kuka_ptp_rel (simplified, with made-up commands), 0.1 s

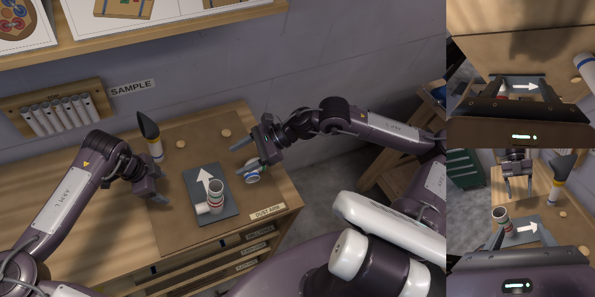R joints 80 66 -72 123 -47 19 -102, 448 -54 188, 15 79 -59, 98 -19 -1, 70. L joints 100 52 -98 98 -73 27 39, 490 160 101, -9 -43 -90, 98 -19 0, 78. Torso joints 690. Base. Camera 51 187 921, 51 -25 -83, -39 -92 3

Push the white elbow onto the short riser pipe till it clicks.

R: PTP_REL {A1 -2.20, A2 -0.69, A3 -0.59, A4 -5.31, A5 2.88, A6 4.49, A7 -4.58}
L: PTP_REL {A1 -0.40, A2 -1.28, A3 0.59, A4 -0.04, A5 0.51, A6 -0.51, A7 1.31}
